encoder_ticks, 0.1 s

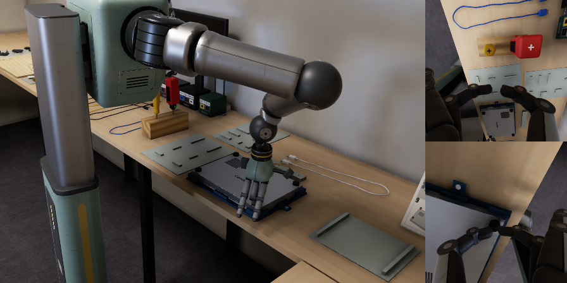R joints 80 54 -116 122 -63 -23 -62, 361 -254 828, 0 -1 -100, -81 -59 0, 8, tips 0 -15 129, 23 100 132, 0 11 131, -23 99 132. L joints 139 78 -138 134 -84 7 -37, 357 377 1037, 0 0 -100, 100 0 0, 12, tips 0 16 129, 23 -103 129, 0 -14 130, -23 -103 129. Torso joints 803. Base. Camera -326 -1130 1532, 47 78 -42, 86 -50 2
2953,2658,732,3432,1328,1784,1344,8,0,-15,129,23,100,132,0,11,131,-23,99,132,3633,2933,476,3575,1095,2123,1625,12,0,16,129,23,-103,129,0,-14,130,-23,-103,129,803,0,0,2048

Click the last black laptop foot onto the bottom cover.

2951,2656,732,3428,1331,1784,1342,27,0,-24,130,23,104,128,0,22,131,-23,103,129,3632,2933,476,3575,1095,2122,1624,13,0,16,129,23,-103,129,0,-14,130,-23,-103,129,803,0,0,2048
